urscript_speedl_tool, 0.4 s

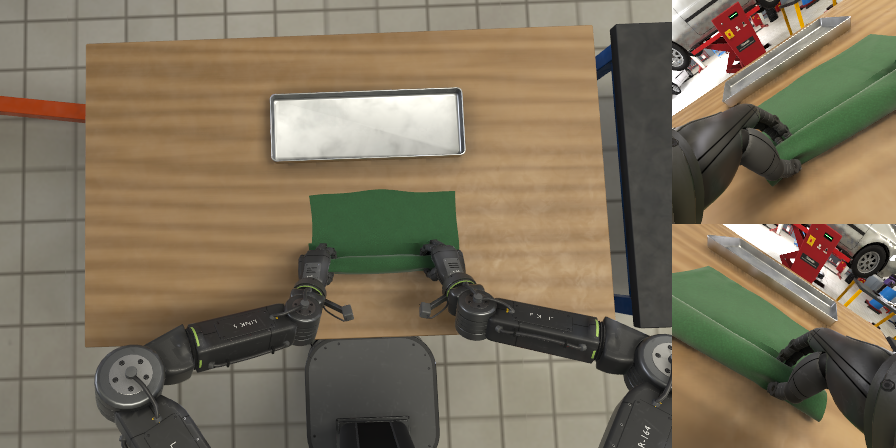R 187 1058 1, -22 97 -1, -3 0 100, 23, tips 13 20 105, 20 56 106, 6 56 105, -8 34 54, -18 33 49. L -21 1058 -7, 22 97 0, 3 -1 -100, 25, tips 13 -19 104, 21 -57 106, 5 -57 106, -8 -34 54, -18 -33 49. Base. Camera 1939, -1 100 8, 100 1 0

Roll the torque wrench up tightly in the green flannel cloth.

speedl(in_tool([0.000, 0.000, 0.000, 0.00, 0.00, 0.00]), a=5) # right
rq_move(233) # right
set_thumb([0.002, 0.020, -0.014]) # right
set_index([-0.002, -0.013, -0.006]) # right
set_middle([-0.002, -0.013, -0.006]) # right
set_ring([0.000, 0.000, -0.003]) # right
set_little([-0.001, 0.000, -0.004]) # right
speedl(in_tool([0.000, 0.001, 0.000, 0.01, 0.00, 0.01]), a=5) # left
rq_move(225) # left
set_thumb([0.003, -0.011, -0.008]) # left
set_index([-0.002, 0.006, -0.003]) # left
set_middle([-0.001, 0.009, -0.005]) # left
set_ring([0.000, 0.000, -0.007]) # left
set_little([0.001, -0.001, -0.006]) # left
set_base([0.000, 0.000, 0.000])
